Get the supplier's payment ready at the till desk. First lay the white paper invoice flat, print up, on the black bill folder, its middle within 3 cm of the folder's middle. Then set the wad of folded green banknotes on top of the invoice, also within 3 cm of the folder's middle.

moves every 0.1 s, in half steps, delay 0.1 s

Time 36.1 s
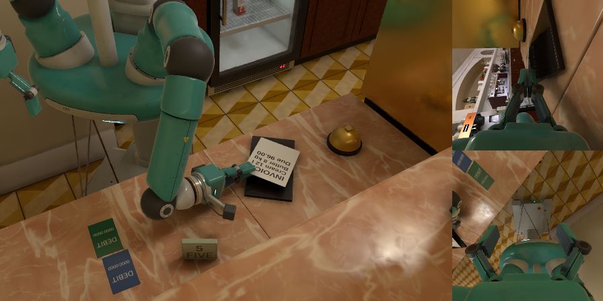C545 R404630410500600500403500525096e378573477 L518685423581518556485598490000e487615428

hold
L500498500500500500516
hold
L501498502
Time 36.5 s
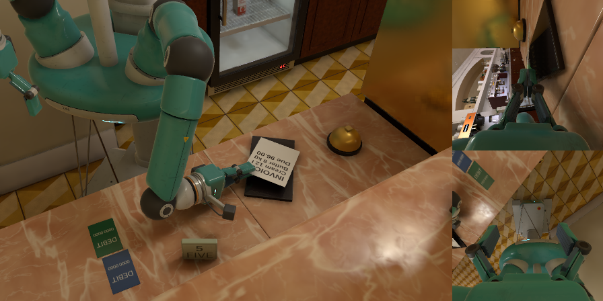C545 R404630410500600500403500525096e378573477 L518685423581518556485598490010e487615428

hold
hold
hold
L500498500497500505500
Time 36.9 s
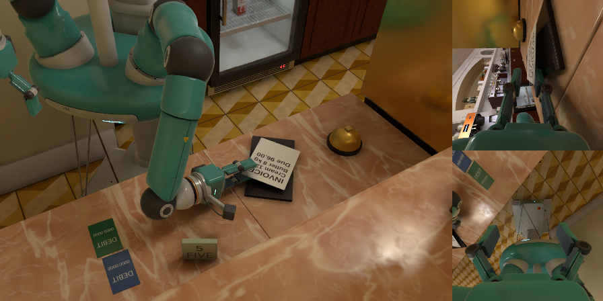C545 R404630410500600500403500525096e378573477 L518685423581518556485598490022e487615428

L498496499491498513500
L496496499483498521500
L496496499479500528500
L490498494479500530500
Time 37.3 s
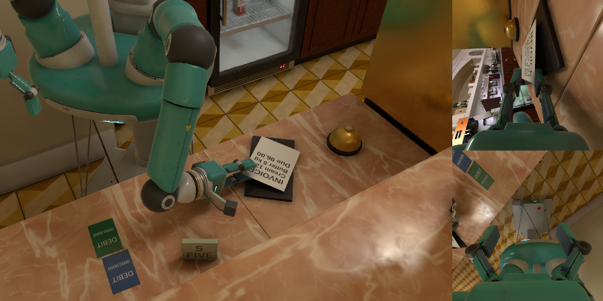C545 R404630410500600500403500525096e378573477 L517685423576535554471594480022e488606431

L482498486481500528500
L472496481481500528500
L464494474480500526500
L468476480482500526500
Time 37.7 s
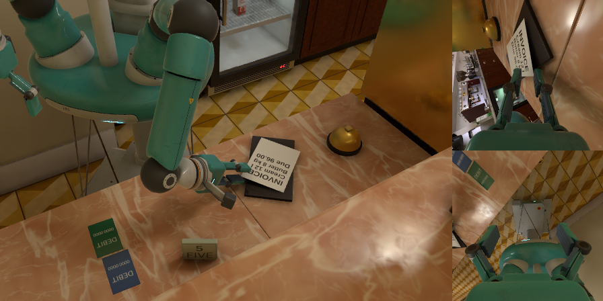C545 R404630410500600500403500525096e378573477 L512685418567557547453582467022e488596436

L483450490482500526500
L494436491480496524526
L493442483479488522500
L489460468478480518500
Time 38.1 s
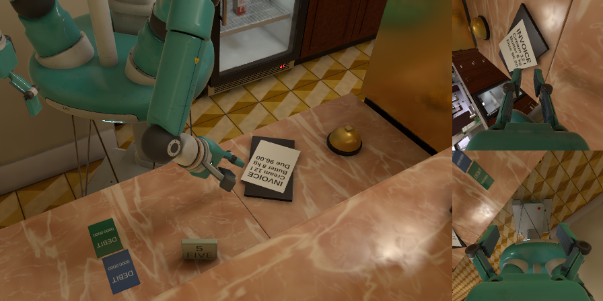C545 R404630410500600500403500525096e378573477 L509673415554575539441566454024e491583446

L486482456477474514500
L483496451478472512500
L480498449478470512500
L482498449478470512500
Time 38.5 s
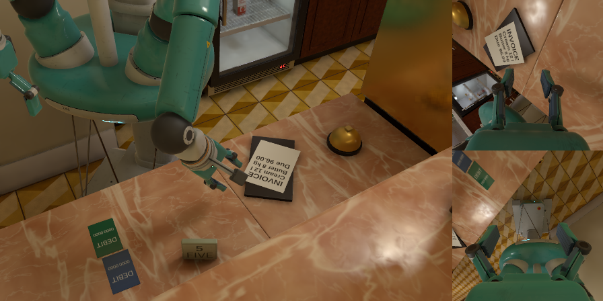C545 R404630410500600500403500525096e378573477 L505671405538586535447551432048e492584445

L483498451478470512500
L483498451478472512500
L482496449478472510500
L480498449478470510500
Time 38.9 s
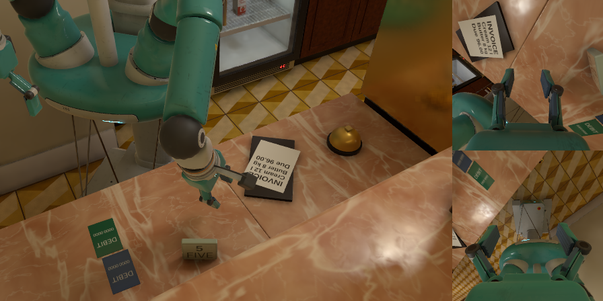C545 R404630410500600500403500525096e378573477 L501671393523593528460535415048e492587443

L480498449476470512500
L482496449476470512500
L482496449478472512500
L482498449478472510500
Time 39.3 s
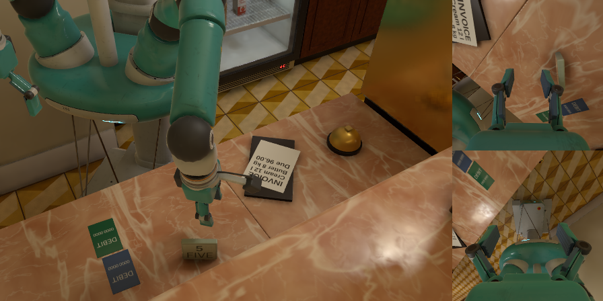C545 R404630410500600500403500525096e378573477 L496671381509599514481515403048e492590441

L482496449478470510500
L484496455478472512500
L488496464482480509500
L493496475489486505500
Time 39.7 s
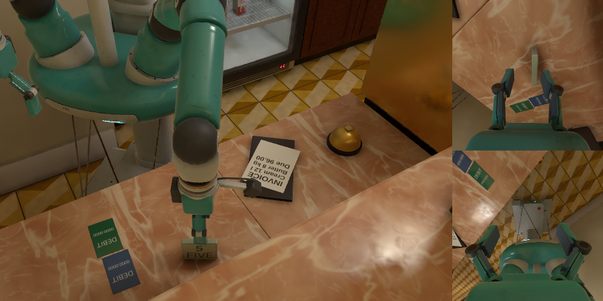C545 R404630410500600500403500525096e378573477 L494671372501600502497502400048e493591440

hold
hold
hold
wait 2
L498516501
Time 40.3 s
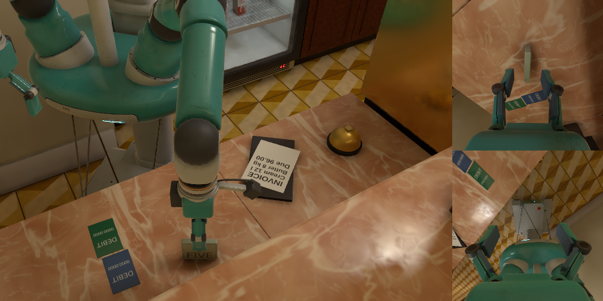C545 R404630410500600500403500525096e378573477 L493671371500600500500500400048e492592440

L498536501
L501550502
L501552502498500501500
L499546502
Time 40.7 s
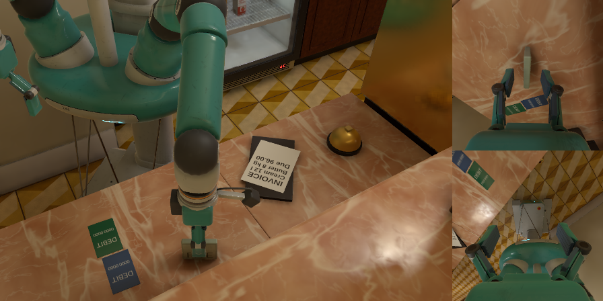C545 R404630410500600500403500525096e378573477 L493680371500600500500500400048e493596438

L501536502
L500520500
L500506500
hold
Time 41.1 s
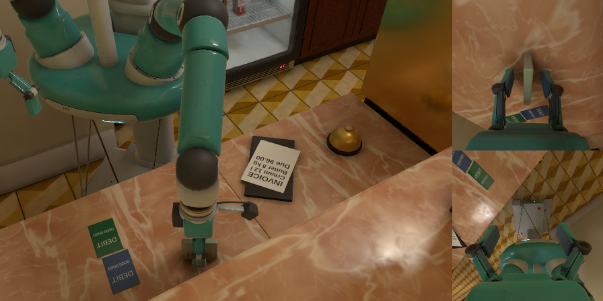C545 R404630410500600500403500525096e378573477 L493686371500600500500500400048e493598436

L501496502500500500460
hold
hold
hold
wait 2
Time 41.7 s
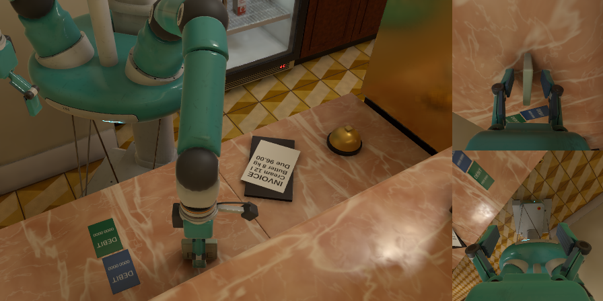C545 R404630410500600500403500525096e378573477 L493686371500600500500500400047e493598436

hold
hold
hold
hold
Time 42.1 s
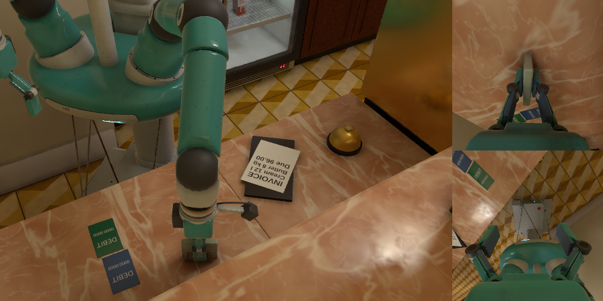C545 R404630410500600500403500525096e378573477 L493686371500600500500500400011e493598436

L501494502500500500496
L501476502
L502456506
L505450511
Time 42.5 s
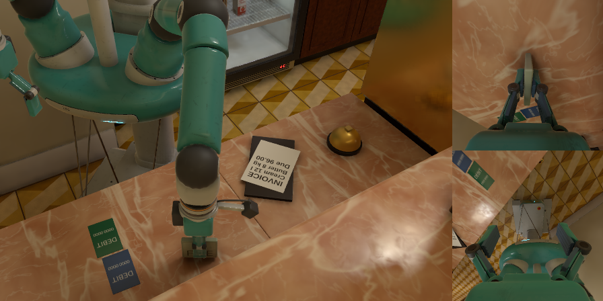C545 R404630410500600500403500525096e378573477 L493682371500600500500500400010e493595438

L508458514
L507474511
hold
hold
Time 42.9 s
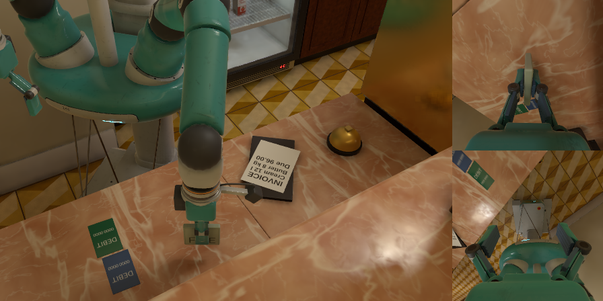C545 R404630410500600500403500525096e378573477 L494676373500600500500500400010e494592440

hold
L514498523
L531498548
L546498571
L553498583
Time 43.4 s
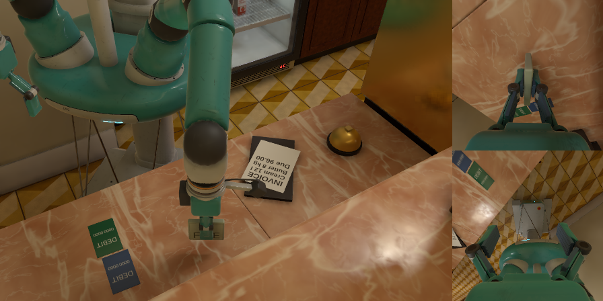C545 R404630410500600500403500525096e378573477 L498677379500600499500499400010e498586446

L554500587
L554500587
L554500587
L556498585
